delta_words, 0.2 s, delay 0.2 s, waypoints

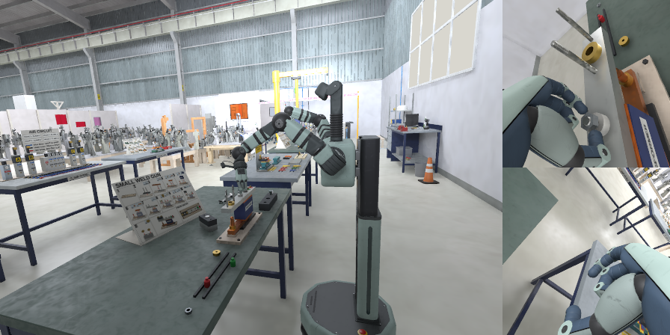R 132 204 1912, 0 100 0, -87 0 49, 26, tips 13 13 91, 13 66 91, 5 37 62, -8 34 55. L -72 349 1181, -1 100 0, -14 0 99, 14, tips 14 -21 90, 14 -58 92, 5 -36 62, -9 -34 55. Base. Camera 518, -1 19 98, 100 6 0

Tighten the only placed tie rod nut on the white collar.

R right 0 tipaway 0 open 1t500500500i499500501m500500500r500500500 L down 1 tipaway 0 close 9t501495500i501508500m500500499r500500499 B500500500
